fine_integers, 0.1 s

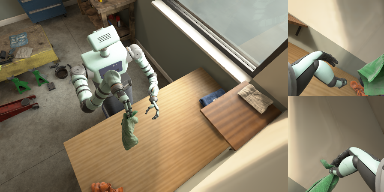R 596 -90 673, 77 -9 -63, 63 -7 78, 1, tips 11 28 105, 18 41 105, 3 42 107. L 537 84 299, 37 -92 -16, -93 -38 0, 50, tips 12 -8 104, 18 -70 106, 3 -71 105. Base. Camera 855 -188 1342, -40 27 -88, 51 86 3
59558,-8954,67310,17659,15814,7442,68,1140,2790,10459,1763,4061,10484,264,4175,10726,53713,8399,29885,16263,-10962,13837,4971,1238,-817,10403,1771,-7029,10554,331,-7067,10510,0,0,0

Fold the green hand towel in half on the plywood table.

59395,-8815,67482,18096,14959,7148,0,1581,5709,9142,1555,2244,9460,418,2898,9941,53041,7995,30196,16449,-10751,14055,5004,1242,-801,10403,1767,-7048,10554,335,-7082,10511,16,-15,3
